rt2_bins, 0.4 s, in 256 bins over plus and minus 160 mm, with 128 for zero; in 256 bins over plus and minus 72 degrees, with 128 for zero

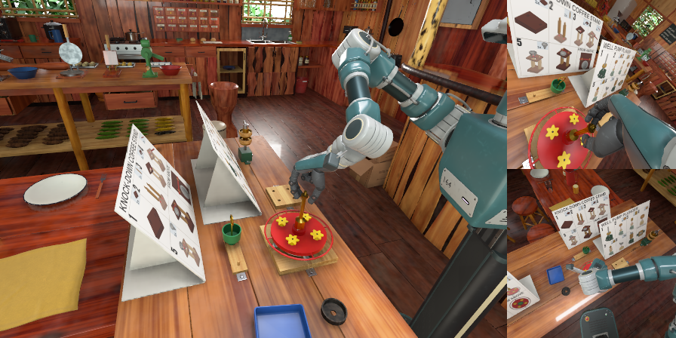R 473 25 185, 0 1 -100, 78 -63 -1, 21, tips 15 29 124, 24 65 125, 7 65 125, -10 40 66, -21 39 59. Base. Camera 587 576 593, 3 -85 -52, -100 -6 4

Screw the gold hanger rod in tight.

0 128 126 129 128 128 215 199 128 128 128 128 128 128 128 127 128 128 128 128 128 128 128 128 128 128
